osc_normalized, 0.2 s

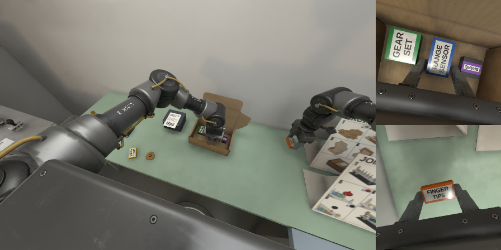R 625 -408 86, 3 -13 -99, -99 -15 -1, 63. L 568 5 24, 39 -4 -92, -10 -100 0, 55. Base. Camera 122 22 664, 60 19 -78, 30 -95 0

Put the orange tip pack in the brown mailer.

[-0.115, 0.217, 0.109, 0.010, 0.007, 0.188, 0.04, 0.000, -0.002, 0.161, 0.000, 0.000, 0.000, 0.00, 0.000, 0.000, 0.000]
